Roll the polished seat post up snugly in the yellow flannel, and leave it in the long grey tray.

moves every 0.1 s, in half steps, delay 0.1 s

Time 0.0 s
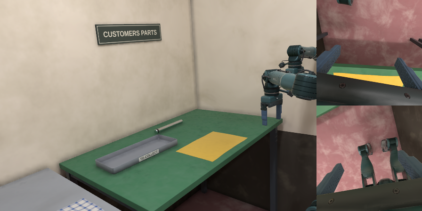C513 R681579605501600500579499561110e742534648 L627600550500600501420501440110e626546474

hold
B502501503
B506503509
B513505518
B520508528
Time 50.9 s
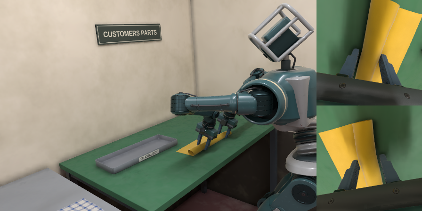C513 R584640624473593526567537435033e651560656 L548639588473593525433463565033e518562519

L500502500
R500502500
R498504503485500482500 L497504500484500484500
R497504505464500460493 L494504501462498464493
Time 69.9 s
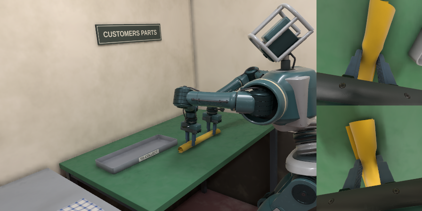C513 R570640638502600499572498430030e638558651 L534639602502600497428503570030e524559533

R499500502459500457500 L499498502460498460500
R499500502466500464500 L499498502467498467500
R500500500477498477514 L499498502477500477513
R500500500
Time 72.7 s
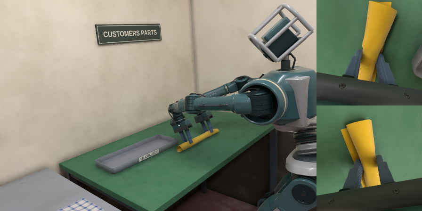C513 R568640640528592473566461436029e623567642 L532639603528592472434539564029e536569549

R500502500500498500514 L500500500500498500514
hold
hold
hold
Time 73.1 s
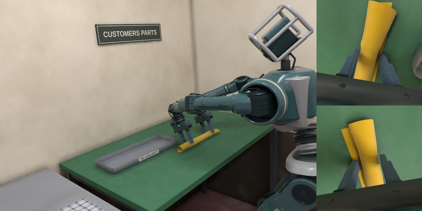C513 R568640640529592473566461436043e623567642 L532639603528592472434539564043e535569548

R500500500502500504504 L500500500502500501504
R500500500512500514500 L498500499512500514500
R500498500523500523500 L497498500524500524500e455452446
R500498500530500531510 L498498499531500529509
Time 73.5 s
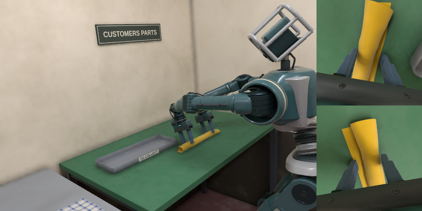C513 R568640640520596482570473433047e629563646 L531639603519596481430526567047e530564542

R500502503537502538500 L500502500537498538500
R499504502542500544495 L499504502542500544495
R497504498534498536500 L500504503536502535500
R496508499520500524460e512482504 L500506503524502522460
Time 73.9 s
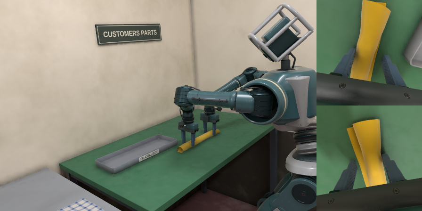C513 R568641640490599510572514432051e639555651 L531639603490599510428486568051e523555531

R498508503511500512460 L498508503510500510460
R499502502503500502460 L499504502503500502460
R500500500500500500467 L502502501500500500490
L500500500500500500490
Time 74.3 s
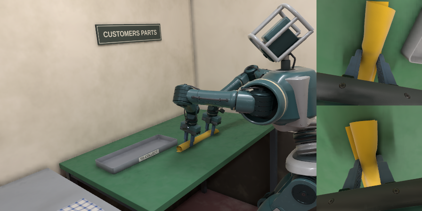C513 R568641640485598515570521432030e640553651 L531640604485598514429479568030e523554530

R500494500 L500494500500500500490
R500484500 L500484500500498500490
R500468500 L500468500e503476500
R501452498 L500452500
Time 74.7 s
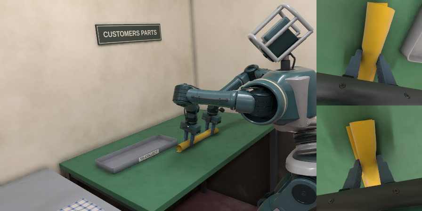C513 R568639640485598515571521432030e640553652 L531638604485598514429479567030e523554529

R501446498 L500446500
R500448500 L500446500
R500458500 L499456502
R500470500 L499472502
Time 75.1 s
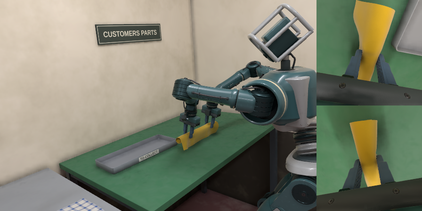C513 R568627640485598515571521432030e643546652 L531626604485598514429479568030e523547527

R500486500 L499486502
L500494500
hold
hold
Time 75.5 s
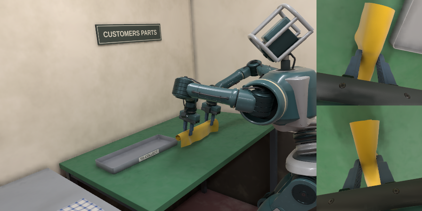C513 R568625640485598515571521432030e644546652 L531624604485598514429479568030e523546527

hold
hold
hold
hold
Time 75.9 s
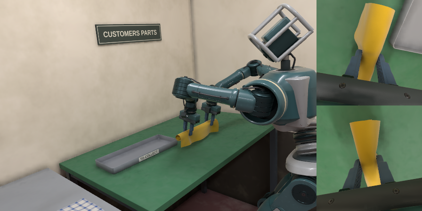C513 R568625640485598515571521432030e644546652 L531624604485598514429479567030e523546527

hold
hold
hold
R501498498
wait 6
B500501500
B500503500
B501505500
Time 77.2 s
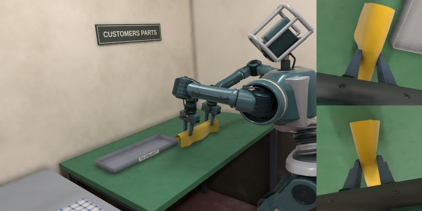C513 R568625640485598515570521432030e643546651 L531624604485598514429479568030e523546526

B501506500
B500506500
B500507500
B501508501
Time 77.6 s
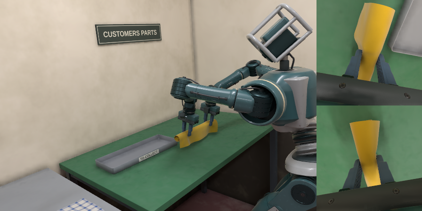C513 R566625638485598515570521432030e641546649 L529624602485598514429479568030e521546524

R498500499 B501509501
B501509500
B501510500
B501510500
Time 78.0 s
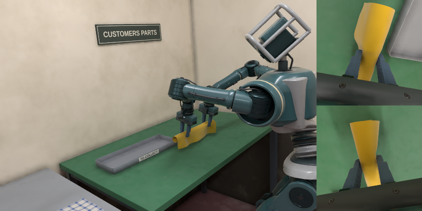C513 R562625636485598515571521432030e638546646 L526624599485598514429479567030e518546521

B501510500
B501510500
B501510500
B501510500
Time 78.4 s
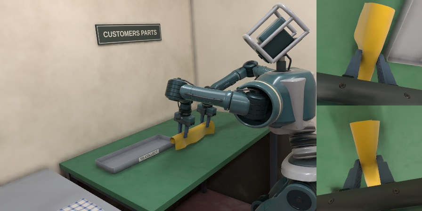C513 R559625633485598515571521432030e634546643 L522624596485598514429479567030e514546518

B501509500
B500508500
B500507501
B501506501
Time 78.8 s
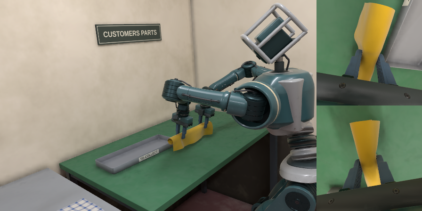C513 R556625630485598515571521432030e632546641 L520624593485598514429479567030e512546516

B501505500
B500505500
hold
B500502500
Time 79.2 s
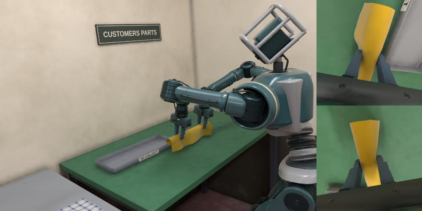C513 R554625628485598515571521433030e630546640 L518624591485598514429479567030e510546514

hold
hold
B501502500
B501504500
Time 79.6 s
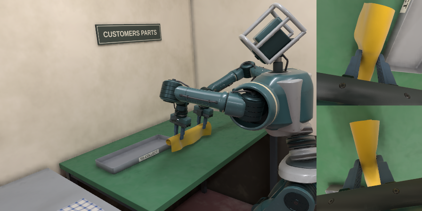C513 R554625628485598515571521432030e630546639 L517624591485598514429479567030e510546514

B500505500
B500505500
B501506500
B501508500
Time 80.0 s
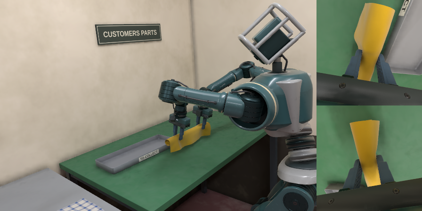C513 R552625627485598515571521432030e628546638 L516624590485598514429479567030e508546513

B501509500
B501509500
B501509500
B500510500
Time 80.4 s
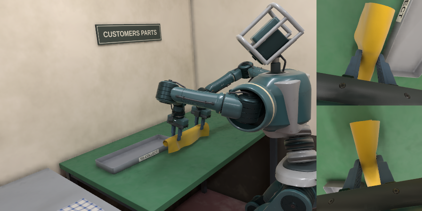C513 R549625624485598515571521432030e625546635 L513624587485598514429479567030e505546510

B500510501
B501510501
B501510500
B501510500
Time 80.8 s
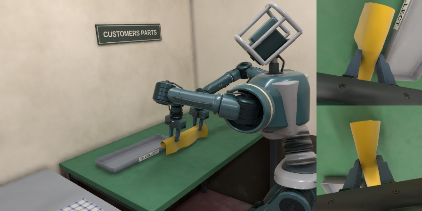C513 R546625621485598515571521433030e621546632 L509624584485598514429479567030e501546506

B501509500
B501509500
B501508500
B501507500
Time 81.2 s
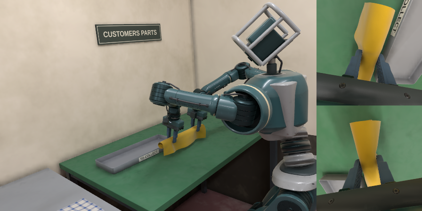C513 R543625618485598515571521433030e618546629 L506624581485598514429479567030e498546504

B500506500
B500505500
B500504500
B501503500
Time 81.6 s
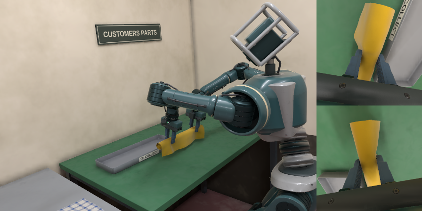C513 R541625616485598515571521433030e617546628 L504624579485598514429479567030e497546502

hold
hold
B500501500
B500503500
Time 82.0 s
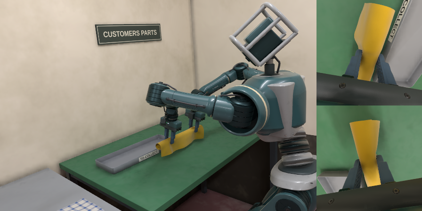C513 R540625616485598515571521433030e616546627 L504624579485598514429479567030e496546502

B500504500
B500505500
B500506500
B501507501
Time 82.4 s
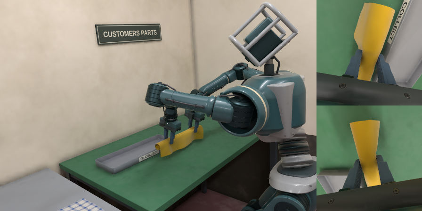C513 R539625615485598515571521433030e615546626 L503624578485598514429479567030e495546500

B501508501
B501508500
B501509500
B501510500
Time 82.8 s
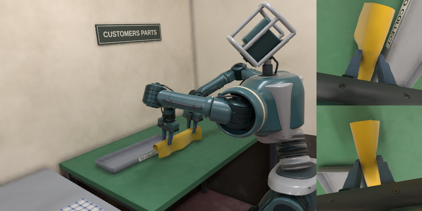C513 R536625612485598515571521433030e612546623 L500624575485598514429479567030e492546498

B501510500
B501510500
B501510500
B501510500
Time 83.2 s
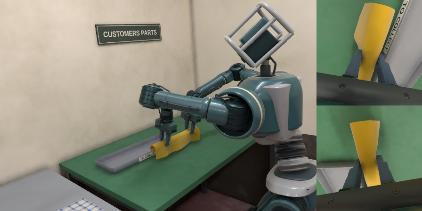C513 R533625609485598515571521433030e609546621 L497624573485598514429479567030e489546496

B501510500
B500509500
B500508500
B501508501
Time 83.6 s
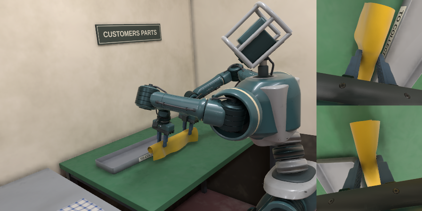C513 R530625606485598515571521433030e605546617 L493624569485598514429479567030e486546492

B501507501
B501506500
B500505500
B500504500
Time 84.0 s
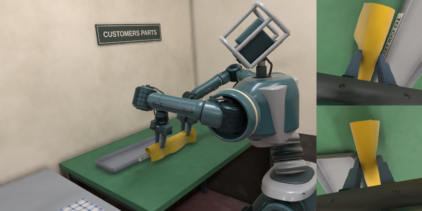C513 R527625604485598515571521433030e603546616 L491624567485598514429479567030e483546490

hold
hold
B500501500
B500502500
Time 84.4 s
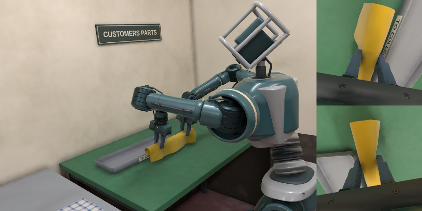C513 R527625603485598515571521433030e603546615 L490624567485598514429479567030e483546489

B501504500
B501505500
B501507500
B500508500
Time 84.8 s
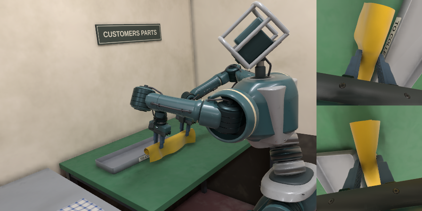C513 R525625602485598515571521433030e601546614 L489624565485598514429479567030e481546488

B500509500
B501510500
B501510500
B501509500
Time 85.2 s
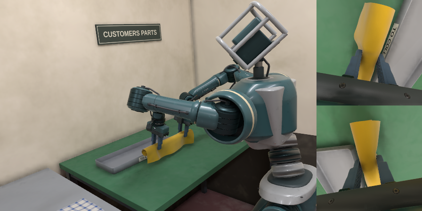C513 R522625599485598515571521433030e598546611 L486624562485598514429479567030e478546485

B501509501
B501509501
B501508500
B501506500
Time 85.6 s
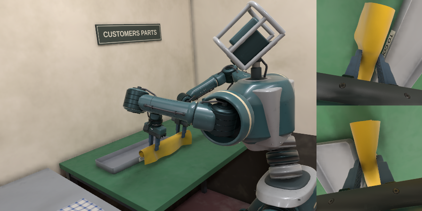C513 R519625597485598515571521433030e595546608 L483624560485598514429479567030e475546482

B500505500
B500503500
B500502500
hold
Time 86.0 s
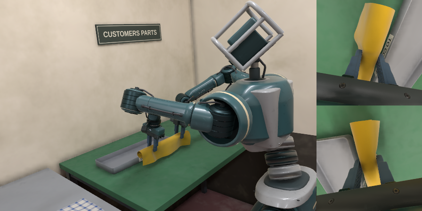C513 R518625595485598515571521433030e594546607 L481624558485598514429479567030e474546481

hold
hold
R499498502 L499498502
R489498505 L489498505
R476496510 L475496512
